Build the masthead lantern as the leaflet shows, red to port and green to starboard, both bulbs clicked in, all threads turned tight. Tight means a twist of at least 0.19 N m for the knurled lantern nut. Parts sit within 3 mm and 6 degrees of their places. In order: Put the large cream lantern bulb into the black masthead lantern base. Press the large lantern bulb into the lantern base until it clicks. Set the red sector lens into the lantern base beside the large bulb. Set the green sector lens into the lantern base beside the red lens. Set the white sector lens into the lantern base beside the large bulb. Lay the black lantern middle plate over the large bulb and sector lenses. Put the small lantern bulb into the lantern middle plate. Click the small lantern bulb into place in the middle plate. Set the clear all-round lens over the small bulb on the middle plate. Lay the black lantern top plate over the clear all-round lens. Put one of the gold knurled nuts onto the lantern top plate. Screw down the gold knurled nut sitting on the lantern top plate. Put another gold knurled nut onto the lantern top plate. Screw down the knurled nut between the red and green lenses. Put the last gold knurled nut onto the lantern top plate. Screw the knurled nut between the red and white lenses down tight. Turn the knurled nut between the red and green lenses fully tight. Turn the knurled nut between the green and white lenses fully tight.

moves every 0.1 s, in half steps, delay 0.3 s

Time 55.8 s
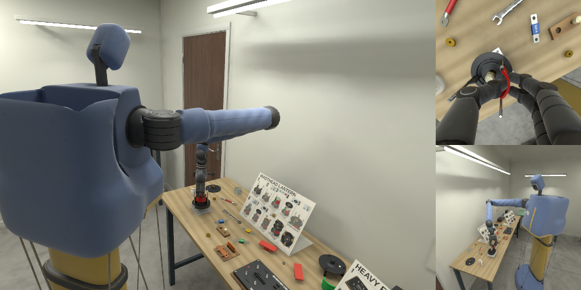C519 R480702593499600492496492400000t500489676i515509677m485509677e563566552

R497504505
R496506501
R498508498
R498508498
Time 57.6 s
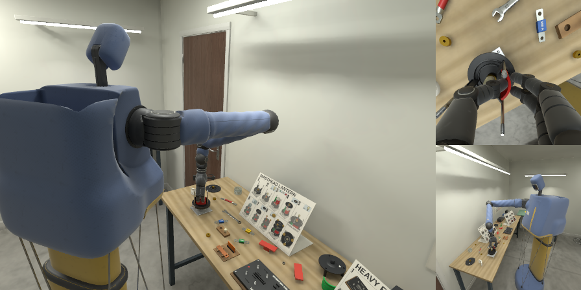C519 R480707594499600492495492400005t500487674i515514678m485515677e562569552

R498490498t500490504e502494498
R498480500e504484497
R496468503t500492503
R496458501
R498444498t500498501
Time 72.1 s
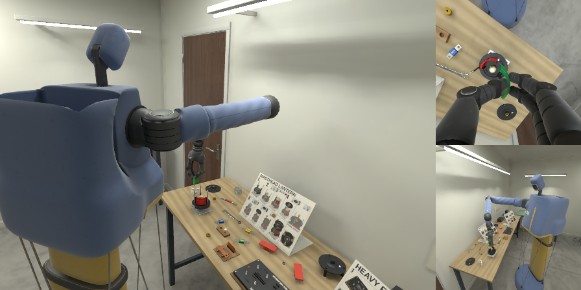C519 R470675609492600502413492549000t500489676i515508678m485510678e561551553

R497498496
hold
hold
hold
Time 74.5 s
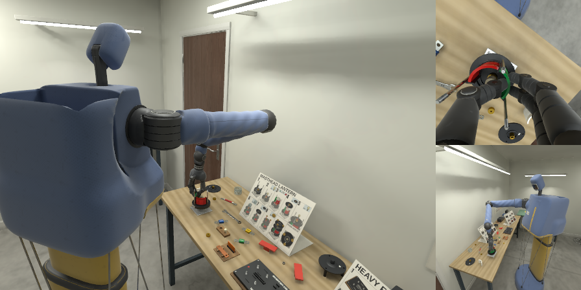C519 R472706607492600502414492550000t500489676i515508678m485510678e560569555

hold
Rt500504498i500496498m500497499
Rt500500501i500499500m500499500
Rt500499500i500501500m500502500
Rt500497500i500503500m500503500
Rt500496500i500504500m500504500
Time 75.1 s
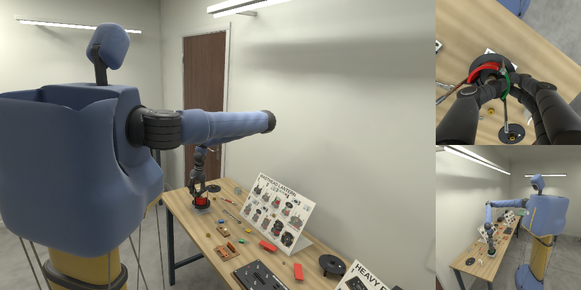C519 R472706607492600502414492550000t500489676i515508678m485510678e560570555

Rt500493501i500507500m500505500
Rt500491501i500506500
Rt500490502
Rt500489502
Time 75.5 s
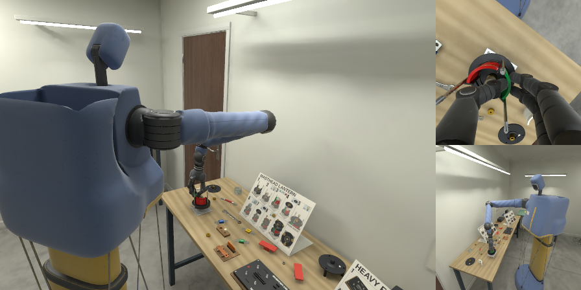C519 R472706607492600502414492550003t500488675i515512678m485514678e559570555

Rt500489503
R500498498t500488503
R498498498t500488504
R498492498t500487504
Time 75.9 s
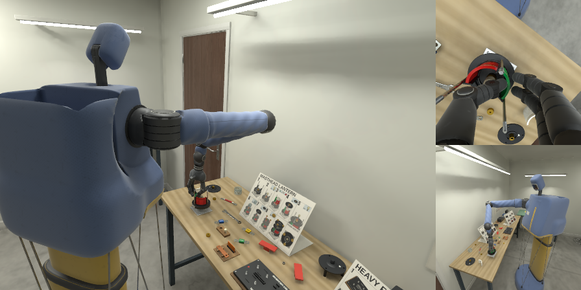C519 R472706608492600502414492550010t500485674i515517678m485517678e559570555

R499482496
R501470496t500489503
R501458496
R498446498e507464495
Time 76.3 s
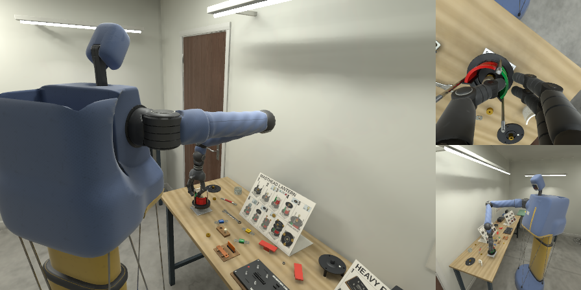C519 R471705608492600502414492550014t500481676i515517678m485517678e559569555

R496434499t500505500
R496430501t500509499
R496436499t500509498
R498448498
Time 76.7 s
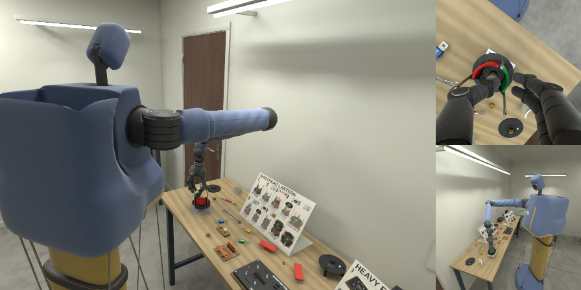C519 R472696608492600502414492550023t500472679i515517678m485517678e561562554

R498464498
R498478500e502484498
hold
R496496499
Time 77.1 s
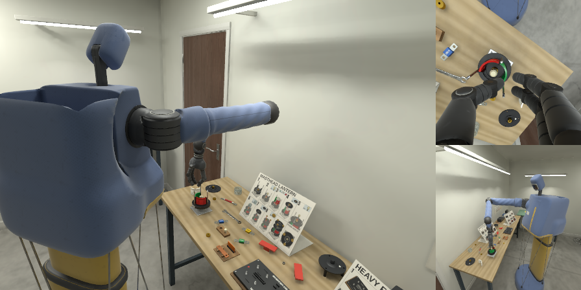C519 R472684607492600502414492550014t500481677i515517678m485517678e562556553

hold
hold
R497492507502502500500t500492500i500508500m500508500
R495488519506508497500
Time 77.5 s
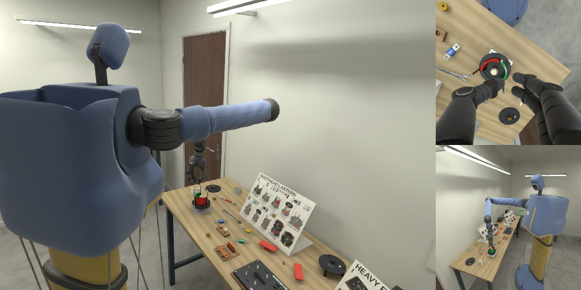C519 R472683608492600502414492550014t500481677i515517678m485517678e562555553

R494484536511514496500m500507500
R493482548515522495500
R494486566521534494500
R494494578523546494500e475508529
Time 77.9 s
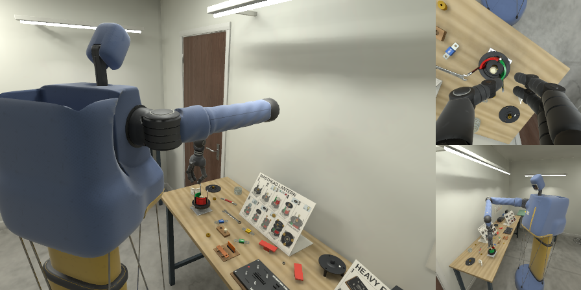C519 R472682611493600504415492553027t500475677i515524678m485523678e561554554

R496516588520556498500e470526536
R499538592511564506500e470544534
R501558583500564510500e468558534
R505564572490560512500e464556535
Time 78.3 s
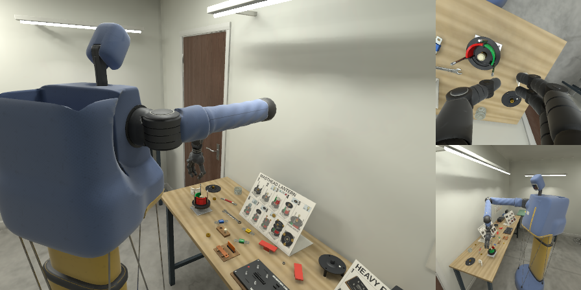C519 R471680626500598519432486572030t500473677i515525678m485525678e556556560

R505560558486550511500
R502558544485538509500
R502546534489528506500
R501538526491520504500
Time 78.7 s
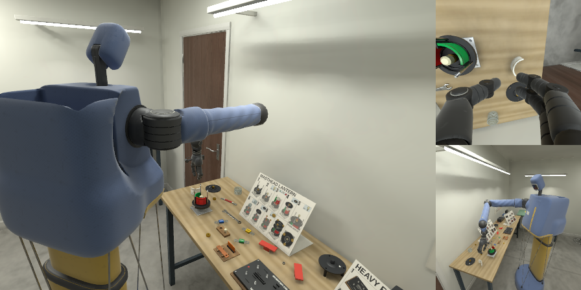C519 R473692643502599515470486594030t500473677i515525678m485525678e547566568

R501528518494514501500
R498518513498508500500
R499508506
hold
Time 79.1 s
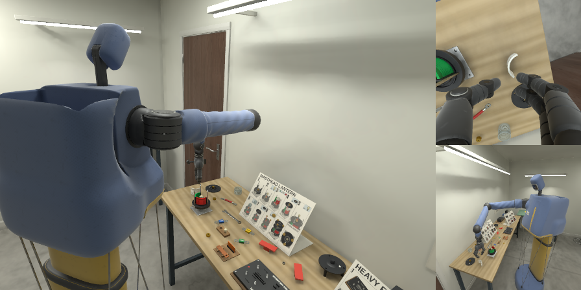C519 R473702649499600506489494599030t500473677i515525678m485525678e541574572

hold
hold
R487506496t500502499i500497499m500498499
R479518494t500505499i500495499m500496499
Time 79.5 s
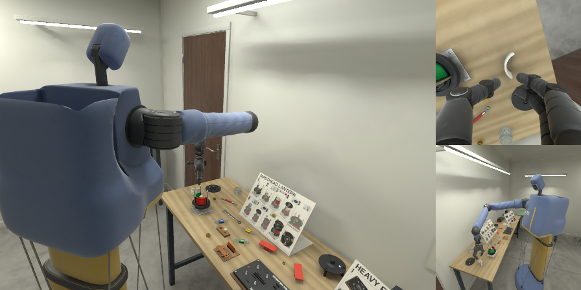C519 R474704651499600505492495600030t500473677i515525678m485525678e541575573

R470534491t500502500i500498500m500498500e478520514
R468544492500498500500t500504499i500496499m500496499
R477548494t500498501i500502501m500501501
R491546496i500502500
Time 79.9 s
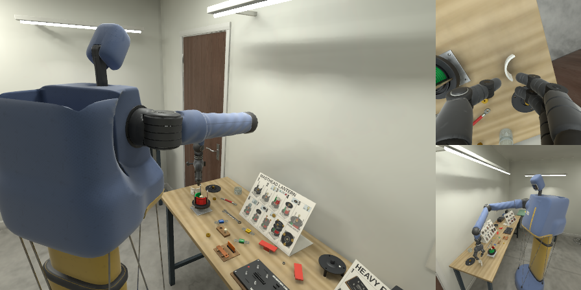C519 R471707650500600505492495600024t500476676i515522678m485523677e539577574

R500536498
R500524498t500499500
R498512498
hold
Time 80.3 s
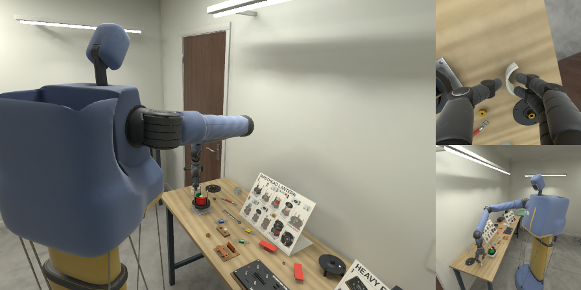C519 R468717649499600505491495599025t500475677i515523678m485523678e536583575

hold
Rt500504500i500496500m500495500
Rt500505500m500494500
Rt500505500i500496500m500494500
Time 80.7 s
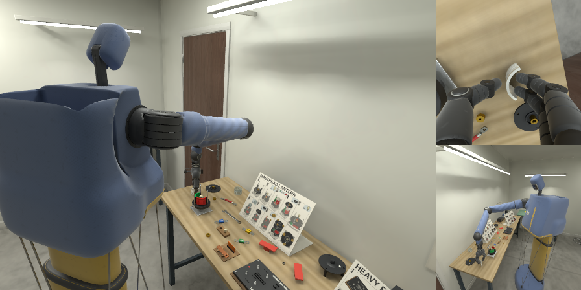C519 R468720649499600505491495599026t500475677i515524678m485523678e535585575

Rt500505500i500495500m500494500
Rt500505500m500494500
Rt500505500i500495500m500494499
Rt500505500i500495500m500494499
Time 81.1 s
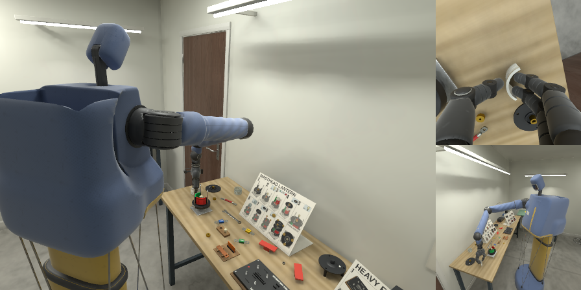C519 R468720649499600505491495599015t500481677i515519678m485517678e535584575

Rt500502500i500495500m500494500
Rt500502499i500499499m500498499
Rt500506497i500497498m500496498
Rt500510495i500495497m500494496
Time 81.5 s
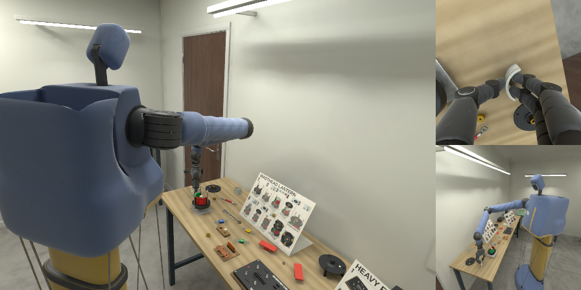C519 R468720649499600505491494599007t500484677i515515678m485512679e535584575

Rt500510496i500493498
Rm500493497
Ri500493498
R498496498
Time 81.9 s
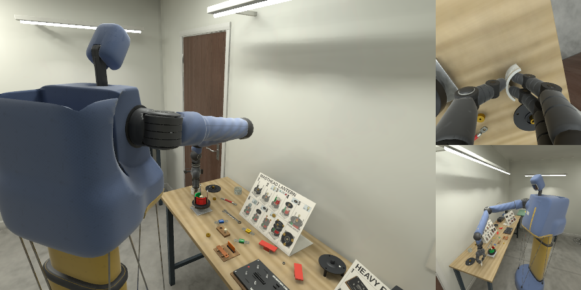C519 R468720649499600505491495599005t500486676i515515678m485511678e535584575

R498490498
R498480498
R498472498
R498466498
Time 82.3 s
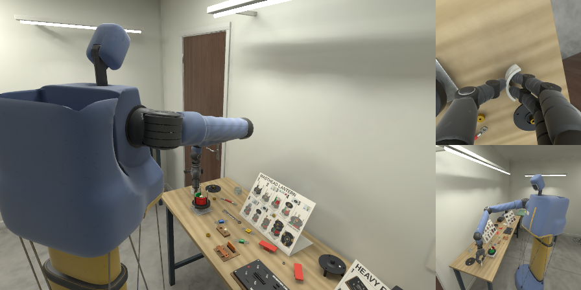C519 R468719649499600505491494599005t500486676i515514678m485511678e536584575

R498464498e501478504
R498462498
R498466498
R498476498
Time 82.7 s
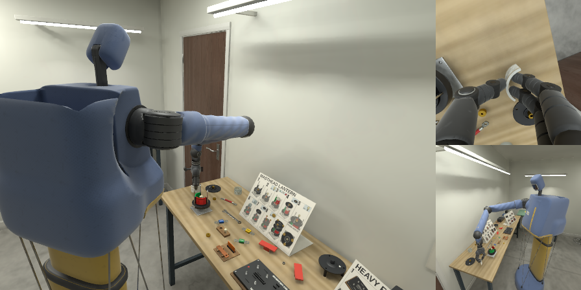C519 R468713649499600506491494599005t500486676i515514678m485511678e537581575

R498486498
hold
hold
hold
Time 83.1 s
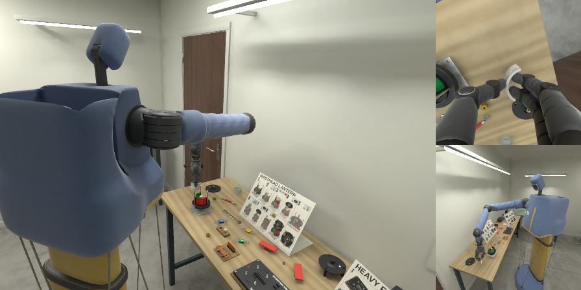C519 R468708649499600506491494599005t500486676i515514678m485511678e538577575

R498484498502494498500
R499470496504486497500
R502450491507474497500
R507436484511460494500
R510424478516444489500e538436475
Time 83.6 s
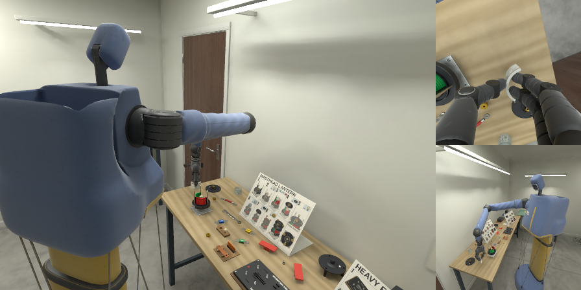C519 R468706649500600507486493599005t500486676i515514678m485511678e539575575

R515420471517430485500e543424470
R518420466513422483500e540424466
R522424463507418480500e536426465
R523430461502418479500e532432466
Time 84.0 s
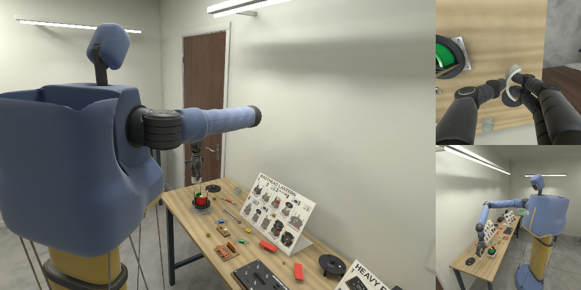C519 R471692645502598518450486585005t500486676i515514678m485512678e546563569

R524436457496416480500e528438466
R528440452491416483500e530438462
R531452445485416485500e528446462
R533466437482418489500e531458458
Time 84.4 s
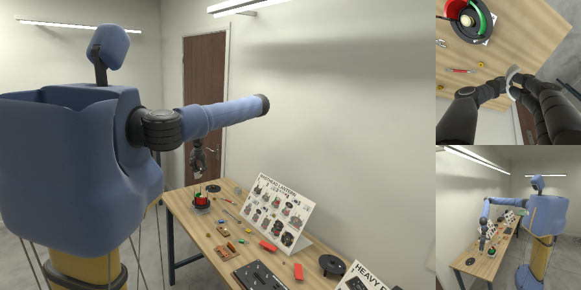C519 R476677637503597523409493541005t500486676i515514678m485512678e553547562

R532482433479422494500e529468460
R532500433478430500500e526486465
R527510436476438502500e522494474
R524518443480450504500e517504481
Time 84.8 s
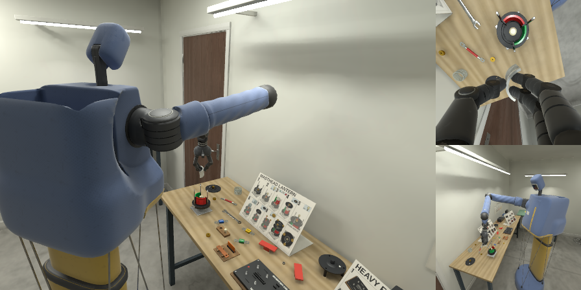C519 R483670625500599513401502484005t500486676i515514678m485512678e559537553

R517518452484460503500
R513514463489474504500
R507508474492484501500
R503502485496492501500
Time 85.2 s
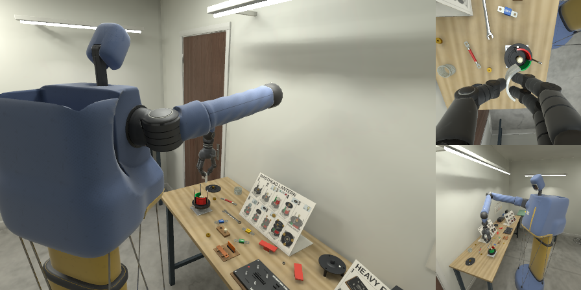C519 R488673613495600499415495448005t500486676i515514678m485512678e563536549

hold
hold
hold
R496508499
